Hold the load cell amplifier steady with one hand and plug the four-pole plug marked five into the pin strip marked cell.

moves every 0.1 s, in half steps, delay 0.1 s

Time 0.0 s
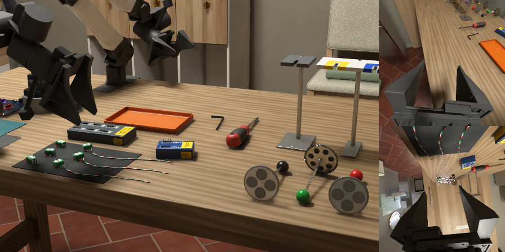C520 R447594523579556476528501596075 L495593675563547438428508431075

hold
R493502501500492504500 L507494495507506499500
R483506502498480512500 L522484485515518497500
R473510504497468519500 L538472475524526493500
R471506503496462520500 L550464470531532489500
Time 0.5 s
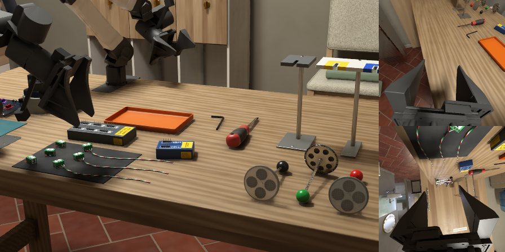C520 R445595523578560481522503598075 L496592673559549436423510437075

R470504502496460520500 L558462465532532488500
R470506502496460520500 L560468460533532486500
R470510500496460520500 L563472452532532483500
R470514500496460520488 L566474445530534482500
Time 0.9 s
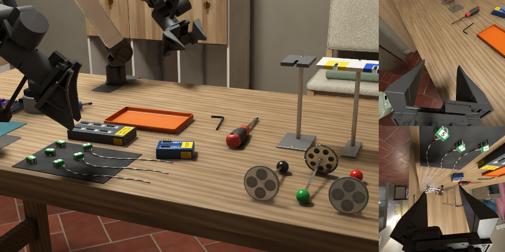C520 R439597524572569497498507600075 L505587666549558435414525456075

R472516501496460520500 L569474435529534480500
R474516502496460520478 L568478425528534479500
R474518502496460520500 L566486416526532478500
R474520502496460520488 L569494408524532477500
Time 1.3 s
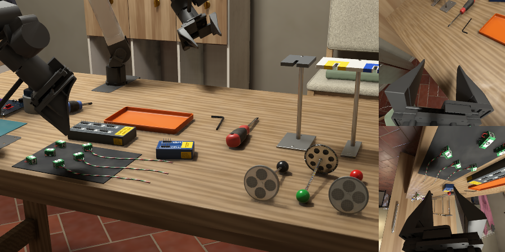C520 R434601524561578511473507596051 L515584655542564435410539480075

R476524503496462520500 L564500398523532474500
R480526503497460521492 L557502387523532474500
R483528502496460520500 L546504377522532473500
R487530500495460522500 L536504371517532473491
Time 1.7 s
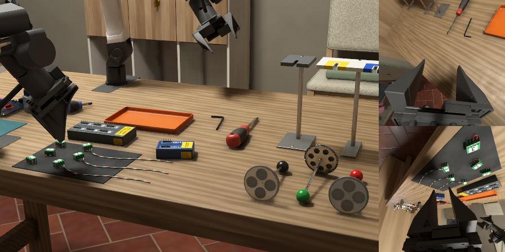C520 R430606525547586522451504587031 L524584638538567437415552504075

R488530500495466518500 L525508370515530472500
R493528501497476514500 L515514367514528474489
R498518499498486508500 L506518367513528473500
L500520366510526473490
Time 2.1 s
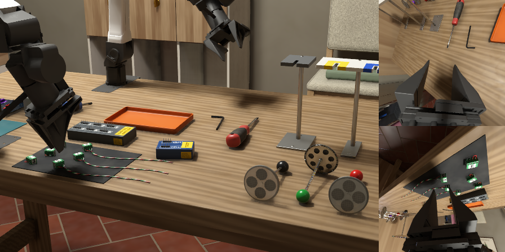C520 R428611525534590527436500577031 L527586616537568436425562523055

L491522365507526474500
L484526366507524474489
L478528365506524476500
L472526364506522476490
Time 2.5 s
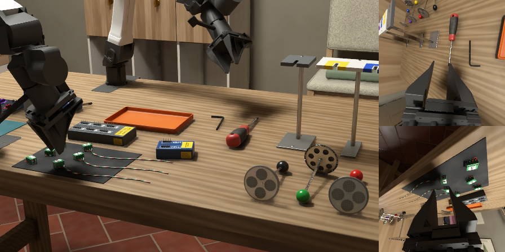C520 R428612525533590528435500576031 L525591594536566434439570537034

L464526366503522477500
L455526369502520476489
L448530374501520478500
L442534377500520479493
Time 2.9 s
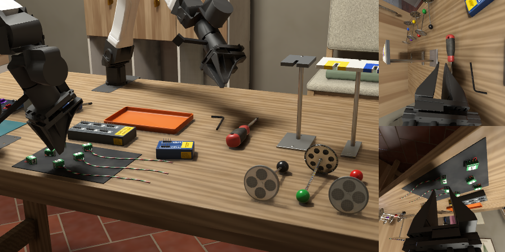C520 R428612525533590528435500576031 L518595573536563431453576545013

L438536384500518479500
L438534396499516481495
L441528408500516484500
L444522419499514486500
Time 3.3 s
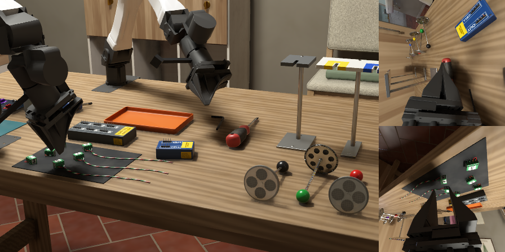C520 R428612525533590528435500576031 L509600557535560428465580549000

L449518431498512487500
L455518441497510489500
L461518454498508492500
L470516463498506492500
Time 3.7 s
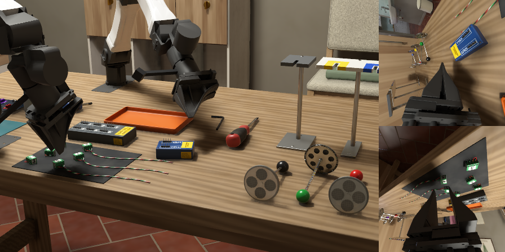C520 R428612525533590528435500576031 L499604545534557425475582551000

L479510475
L489504483
hold
hold
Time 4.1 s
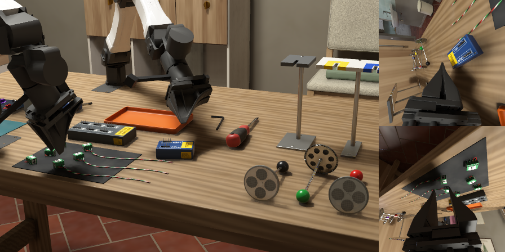C520 R428612525533590528435500576031 L495606542533556424477583551000

R501502498 L500506491
R504512502499498506500 L507520492502500496500
R506522506500500512500 L514536496506500494500
R507530508501500514500 L513546498508500493500
R506532510500502516500 L510548499508500493500
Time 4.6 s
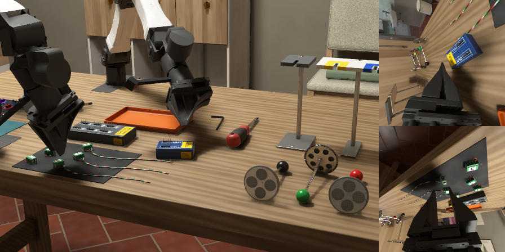C520 R428613526530591528435497576031 L496608542534557425478582553000

R505528507500502513500 L510542499
R504522505501502510500 L511536497
L505530496500498496500
R500510500 L505528498
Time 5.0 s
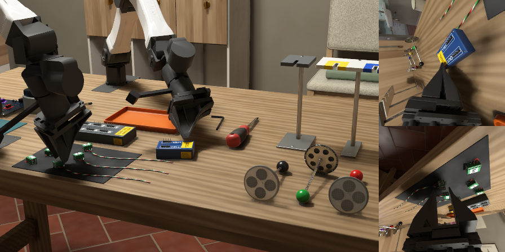C520 R429617528523593529436492577031 L497615542535559427479580556000

hold
L501524503
R500504500
hold
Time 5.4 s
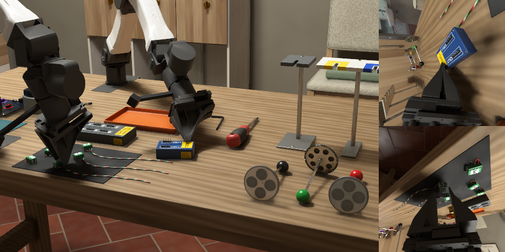C520 R429618528523593530436491577031 L498616541536558427480581555000

R500504500499500502495 L498526508504500500500
R499506502501502503500 L492554527516500504500
R497506501503504504494 L486586547529500509500
R497506501 L481608560537500511500
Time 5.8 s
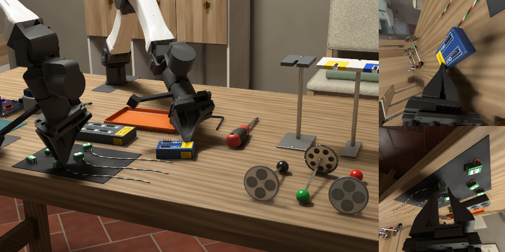C520 R429618528523593530436491577026 L498617542536558427480581555000

L476626569542500514500
L475628571544500515500
R499504502501502503487
L477628572
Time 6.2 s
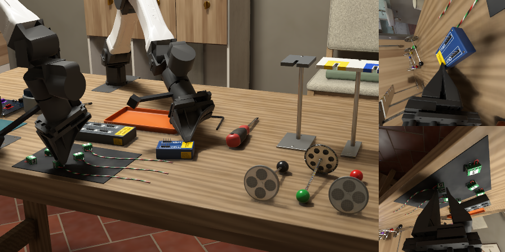C520 R429619528522593530437490577020 L498617542536559428480581556000

hold
hold
R502490501500504500500 L474638577549500515500
R506468501500508500500 L469658590554500518500
R527444501498518499500 L468666596558500518500
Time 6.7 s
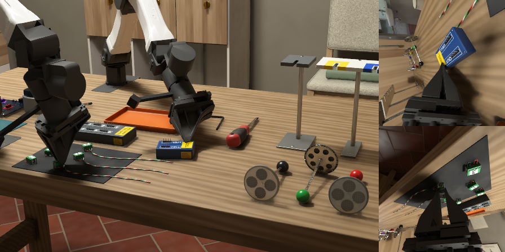C520 R428619528522593530438489578013 L498617542536559428480581556000

R557426499496530495500 L466666595
R583426502494540494500
R599436506494544494500
R606452510496546495500
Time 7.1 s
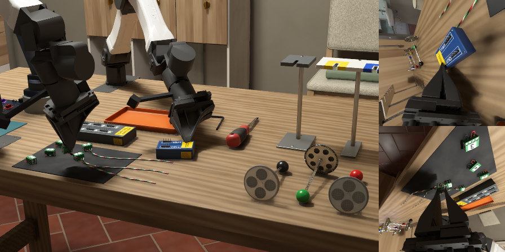C520 R436609528527593525450491586013 L498618542536559428480581556000

R612468508497546496500
R616478509496546495500
R619486508496546495500
R618492509494546494500
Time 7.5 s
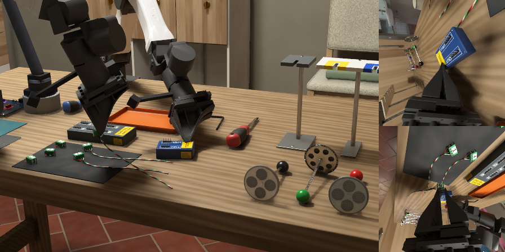C520 R453603530534593515476493597013 L498618542536559428480581556000

R615498510496544495500
R607504513496540495500
R597510514496534495500
R580516516497526496500
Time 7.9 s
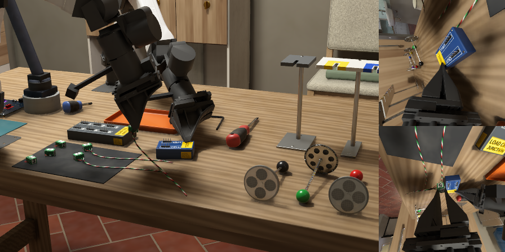C520 R472602531538592504502495600013 L498618542536559428480581556000

R567518516
R550520516
R537518516
R525516513
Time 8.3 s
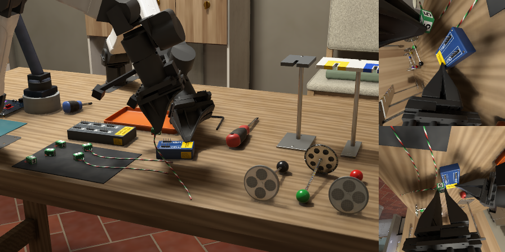C520 R482605534539592499513496599013 L498618542536559428480581556000

hold
hold
hold
R500500500500500500500 L500500500500500500500
hold
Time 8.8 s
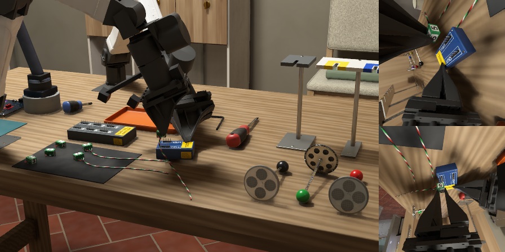C520 R484607536539592499513496599013 L498618542536559428480581556000

hold
hold
hold
R504506502 L497528514511500501500
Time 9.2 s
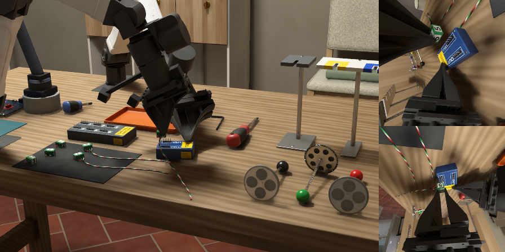C520 R484607536539592499513496599013 L498616541537557426480582554000

R506514506497500501500 L495544522516500504500
R511520508 L491564534522500505500
R513526509495502502500 L481590547531500510500
R511526508 L476618565541500513500
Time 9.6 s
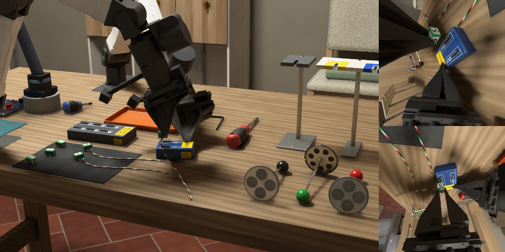C520 R485607536539592498513497599013 L497617542536558427480581555000

R508524507 L469644579549500515500
R506518506499500502500 L470648584550500516500
R504512502
L467648582550500516500
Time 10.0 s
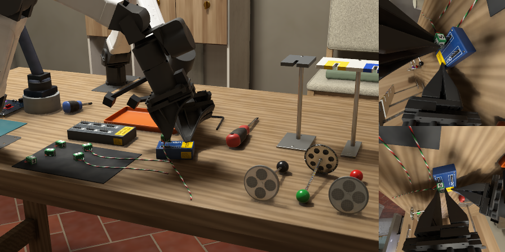C520 R486610537538592496513499599013 L498617542536559428480581556000

hold
R500500500500500500500 L500500500500500500500
L500500500
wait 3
R501500498 L495528513510500503500
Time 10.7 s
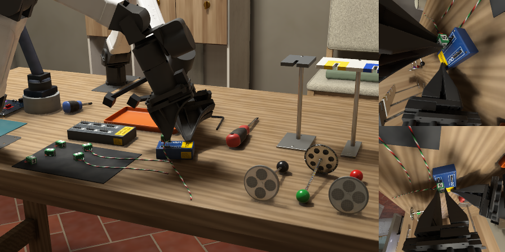C520 R486610537539592496513498599013 L498616541537557426481582554000

R500500496497502501500 L492542519516500504500
R500500496 L489556524519500506500
R499500493496502500500 L488572534524500506500
R500500496 L482588542529500509500
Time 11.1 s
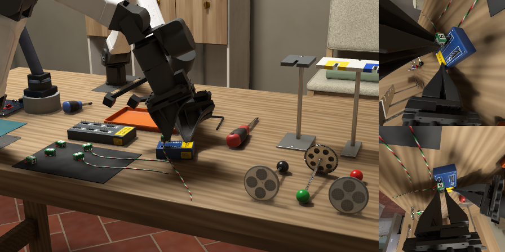C520 R486610536538592495514499599013 L498617542536558427480581555000

R501500494497502501500 L483600552534500509500
R501500498497500501500 L480602553535500510500
hold
hold
hold
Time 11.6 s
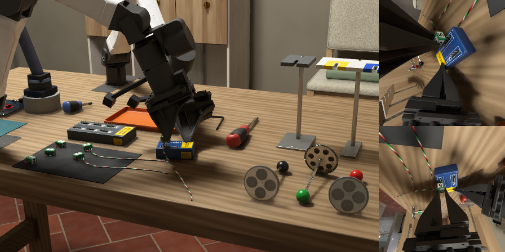C520 R486610536538592494514501599013 L497617542536558427480581555000

hold
R500502500
R497510501501500503500
R496520500500500504500
R495526502501500507500
R496528500
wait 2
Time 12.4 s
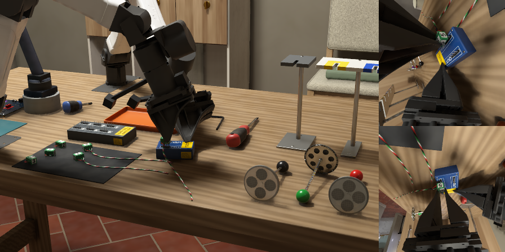C520 R486611536537593494514501599013 L497617542536558427480581555000

R461542508502500522500
R431560515505500537500
R412578516506500544500
R399596518509500550500
R389612519509500555500
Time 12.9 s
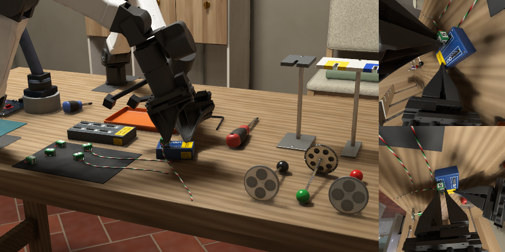C520 R485612536536593494514501599013 L497617542536558428480581555000

R379624521509502562500
R368634521510502569500
R360640524513502573500
R357638525
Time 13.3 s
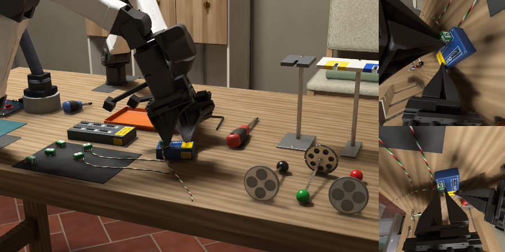C520 R486613536536593494513501599013 L497617542536559428480581555000

R361634525512502570500
R385616519509502559500
R410596515506502547500
R430578512506502535500
R449560511504502525500
R453556511504502523500
hold
hold
R472534505503500515500
R490510501501500503500
R504492500500500496500
R516480500499500490500
R519476499498500487500
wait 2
R509490500498500495500
R502500501500500500517
R500500500
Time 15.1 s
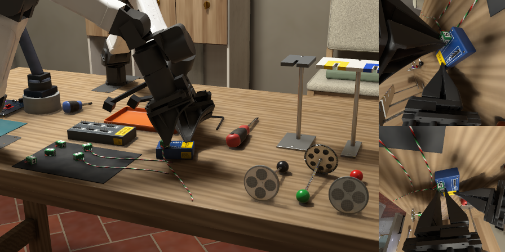C520 R486612536538592494514501599013 L497617542536559428480581555000

R500500500
hold
R499498502500500500503 L481598551
R499482502 L485582540527500508500
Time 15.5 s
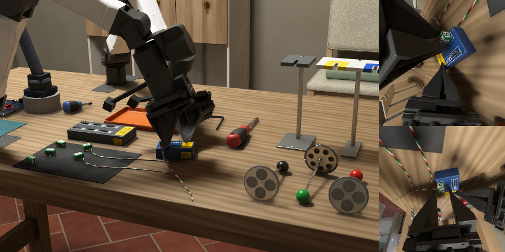C520 R486613536538592494514501599030 L497617542536558428480581555000

R500462500500500500503 L489560528521500507500
R497432494 L491534516514500503500
R496410486499500497503 L497506510508500502500
R482406474498500495500 L495480513506500501500
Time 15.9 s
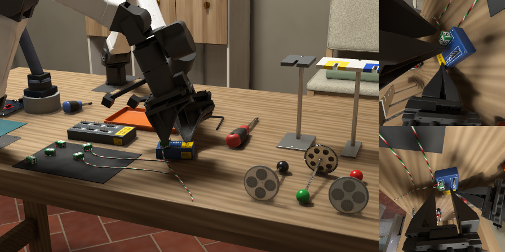C520 R485609536536593494514501599036 L497617541536558427480581555000

R467416459498500495503 L487456520506500501510
R452438454 L484434537504500500508
R451456455500500496503 L482418549501500498517
R455472462 L476424557
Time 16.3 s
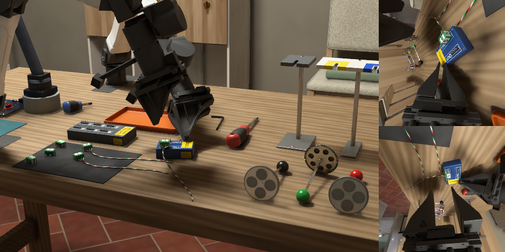C520 R480597530536593494514501599042 L496613544536561429479579557006

R458486468 L474440561501500498514
R470494479 L474462561
R480498491 L476476557504500500513
L479484550
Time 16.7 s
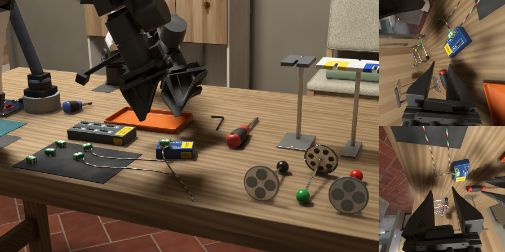C520 R474594524538592493514501599045 L493602553536559428480580556033

L483490543
L487494532
hold
hold
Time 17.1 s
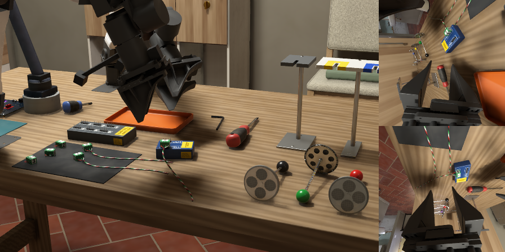C520 R474594524538592494514501599045 L490600559536560428480580557046

hold
hold
hold
hold
